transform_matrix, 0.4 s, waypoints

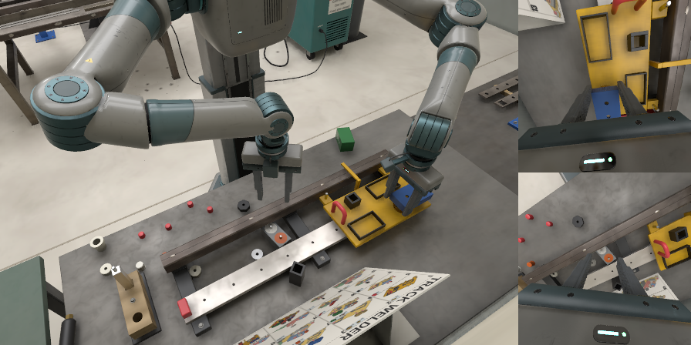R 504 -196 178, 0 0 -100, 62 78 0, 57. L 658 106 100, 0 3 -100, -100 3 1, 59. Base. Camera 926 -448 835, -58 30 -76, 51 86 -5
right matrix: -0.781 0.625 -0.002 0.504 0.625 0.781 0.003 -0.196 0.003 0.001 -1.000 0.178; gripper: 0.057
left matrix: -0.034 -0.999 -0.004 0.658 -0.999 0.034 0.031 0.106 -0.031 0.005 -1.000 0.100; gripper: 0.059
base: 0.000 0.000 0.000

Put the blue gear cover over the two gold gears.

right matrix: -0.781 0.625 -0.002 0.504 0.625 0.781 0.001 -0.196 0.003 0.000 -1.000 0.177
left matrix: -0.034 -0.999 -0.002 0.658 -0.999 0.034 0.032 0.106 -0.032 0.003 -0.999 0.083; gripper: 0.049
